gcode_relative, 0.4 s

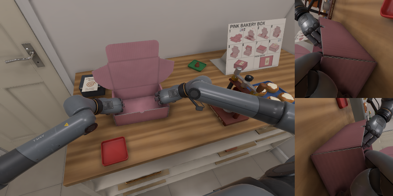R 551 -229 894, 58 4 -81, 1 100 6, 5, tips 17 33 123, 24 55 124, 6 54 125, -13 55 121. L 567 4 888, 57 -8 -82, 8 100 -4, 5, tips 17 -31 123, 24 -53 124, 6 -53 125, -13 -54 122. Base. Head -17 47. Camera 127 -23 1420, 65 -19 -73, -29 -96 0

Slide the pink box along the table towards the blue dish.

T1 G91 G1 X0.0 Y-0.4 Z-0.5 A0.0 B0.0 C0.0 S8.2
T1 M100 (thumb) -1.1 -12.7 2.9
T1 M100 (index) 0.0 8.0 2.1
T1 M100 (middle) 0.0 7.2 2.3
T1 M100 (ring) 0.0 2.7 0.7
T2 G91 G1 X0.0 Y0.0 Z0.0 A0.0 B0.0 C0.0 S8.4
T2 M100 (thumb) -1.3 12.9 3.0
T2 M100 (index) 0.0 -7.7 2.2
T2 M100 (middle) 0.0 -5.5 1.6
T2 M100 (ring) -0.1 -6.2 2.0
